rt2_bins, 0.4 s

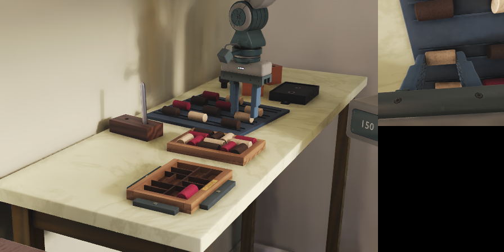R 323 -307 855, 0 0 -100, 34 -94 0, 43. Base. Camera 1238 738 1248, -56 -77 -30, -81 58 2

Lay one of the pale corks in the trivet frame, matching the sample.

0 128 128 136 128 128 128 170 128 128 128
